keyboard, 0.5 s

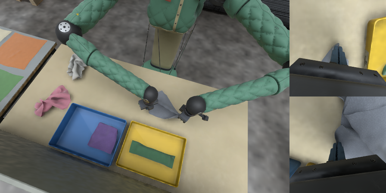R 48 832 280, 0 100 0, 92 0 40, 2. L 259 780 205, 0 100 0, -67 0 -74, 2. Base. Camera 847, 3 92 40, 100 -4 0

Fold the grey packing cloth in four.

R> a8 r46 w1 x2 L> a10 r35 w3 e15 x2
